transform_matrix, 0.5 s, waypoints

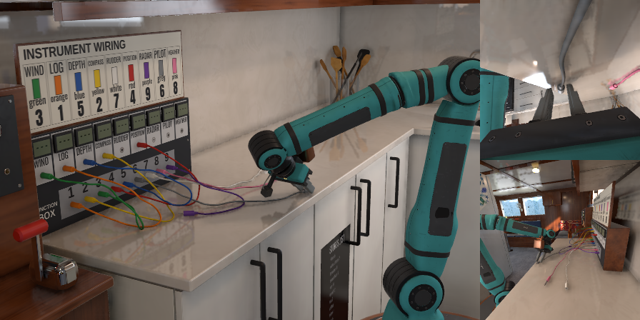R 388 55 18, -20 -74 -64, 97 -26 -1, 27. Camera -210 1647 541, 44 -86 -25, -89 -45 -2
matrix: 0.162 0.966 -0.204 0.388 0.621 -0.260 -0.739 0.055 -0.767 -0.007 -0.642 0.018; gripper: 0.027

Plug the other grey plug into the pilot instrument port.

matrix: 0.164 0.965 -0.204 0.388 0.622 -0.261 -0.739 0.054 -0.766 -0.006 -0.643 0.015; gripper: 0.002
